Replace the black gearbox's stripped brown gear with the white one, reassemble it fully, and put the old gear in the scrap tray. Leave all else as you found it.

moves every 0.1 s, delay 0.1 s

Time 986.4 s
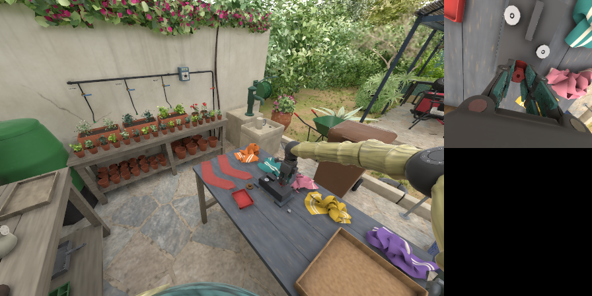C534 R594666408500600500582500557023e615552304

hold
R499502500
R499504500
R499505500
R500505500
R500506500
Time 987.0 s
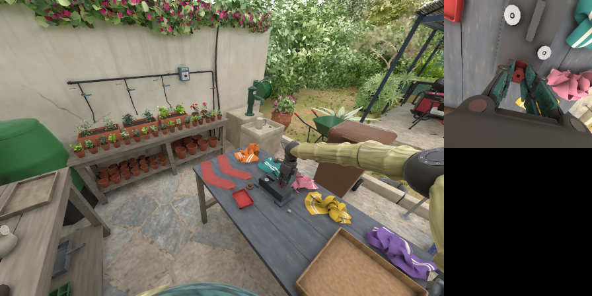C534 R594668408500600500582500557023e615554305

R499506500
R500505500
R500505500
R500505499
R500505499
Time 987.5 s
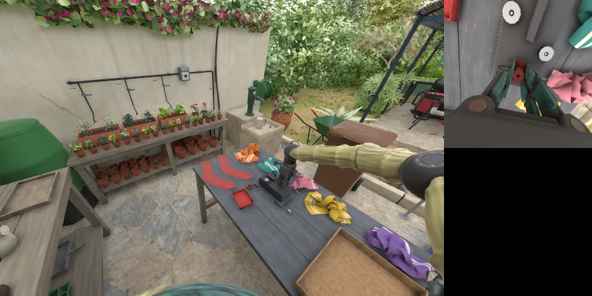C534 R593671408500600500582500557023e615556305

R500505500
R499505500
R499505500
R500506500
R500506500
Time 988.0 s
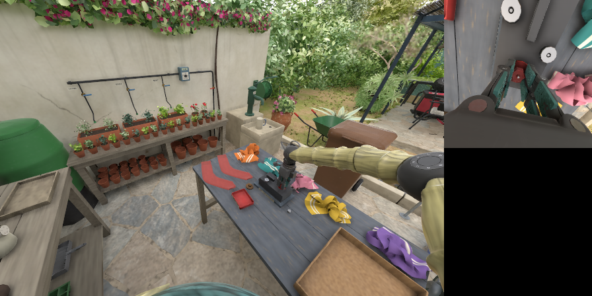C534 R594674408501600500582500557023e615558306

R500505500500500500516
hold
hold
hold
hold
hold
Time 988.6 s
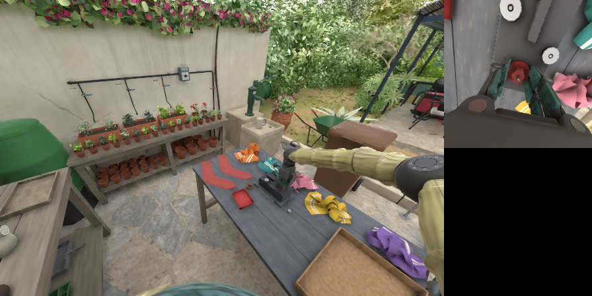C534 R594675408501600500582500557039e615559306

R499492500
R499483499
R501475496
R502474491500500500494
R504486478e512477486
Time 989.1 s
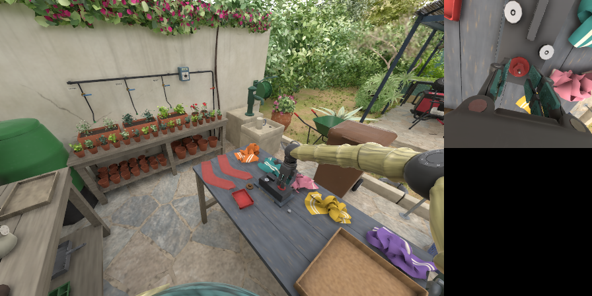C534 R594665406501600501582499557035e617552303

R506504464e518481482
R510521454e523489480
R510533450e522494481
R509541457e517505488
R505542470e511515496
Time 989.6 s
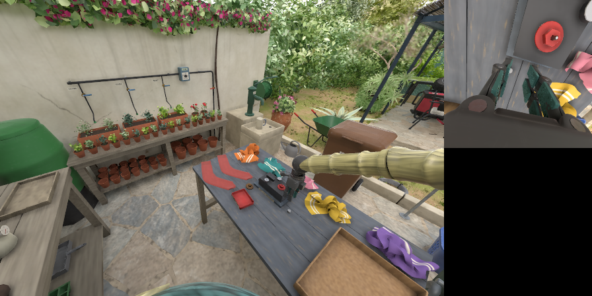C534 R598678385501600501582499557033e627547294

R503535481e505515501
R502522490e502509501
R500510496e501506501
Re500503501
hold
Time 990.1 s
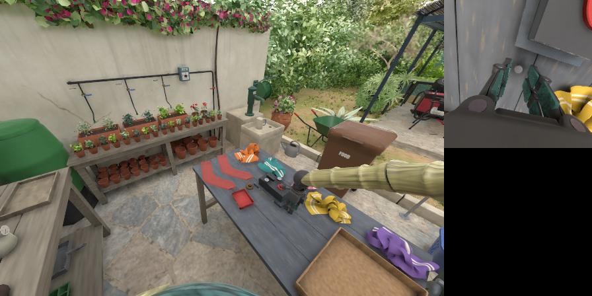C534 R599689379501600500582499557033e629552294

hold
R500507500
R500514500
R499517500
R499515501
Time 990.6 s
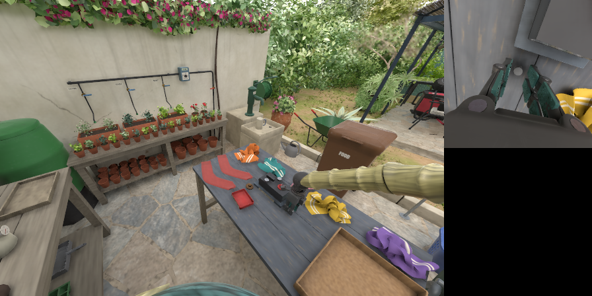C534 R599695379501600500582500557033e628555295

R499509500
R500504500
hold
hold
R499499500500500500475
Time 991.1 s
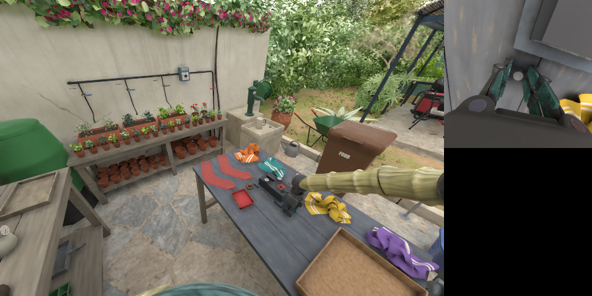C534 R599697379501600500582499557033e628557296

hold
hold
R500500500
hold
hold
R500494500
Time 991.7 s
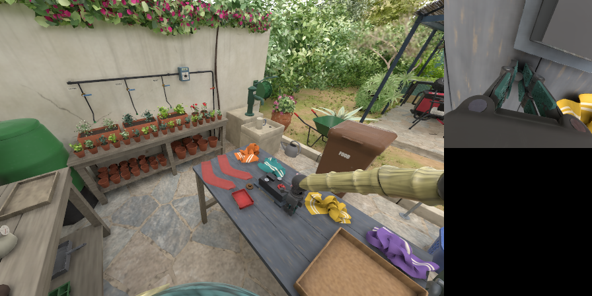C534 R599696379501600500582499557014e628557296

R500486501
R499473503e500483496
R498462507e498476495
R497454517e495478498
R495453527e492483501
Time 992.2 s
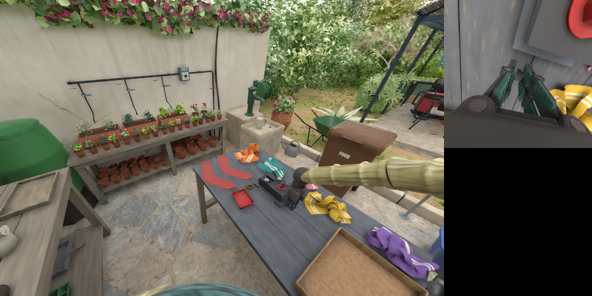C534 R598681383501600501582499557014e628548294

R493460537e486493509
R492469544e482505516
R491481544e478511520
R492490538500500500500
R494499527
